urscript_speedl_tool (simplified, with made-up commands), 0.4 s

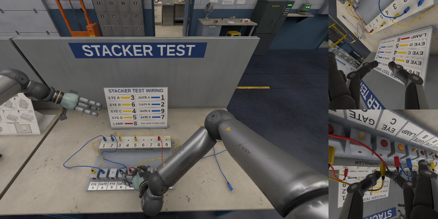R -130 686 244, -38 62 68, -87 0 -49, 9, tips 0 -15 145, 23 85 142, 0 12 147, -23 77 145. L -361 476 478, 73 65 22, -62 49 61, 23, tips 0 21 145, 23 -102 129, 0 -19 147, -23 -99 133. Base. Head 0 45. Camera 790, 0 71 70, 100 0 0

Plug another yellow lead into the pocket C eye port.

right: speedl(in_tool([0.018, -0.009, 0.006, 0.00, 0.03, 0.00]), a=5)
right: rq_move(254)
right: set_thumb([0.000, 0.000, 0.000])
right: set_index([0.000, 0.000, 0.000])
right: set_middle([0.000, 0.000, 0.000])
right: set_ring([0.000, 0.000, 0.000])
left: speedl(in_tool([0.000, 0.000, 0.000, 0.00, 0.00, 0.00]), a=5)
left: rq_move(209)
left: set_thumb([0.000, 0.000, 0.000])
left: set_index([0.000, 0.000, 0.000])
left: set_middle([0.000, 0.000, 0.000])
left: set_ring([0.000, 0.000, 0.000])
set_base([0.000, 0.000, 0.000])
set_head([0.00, 0.00])
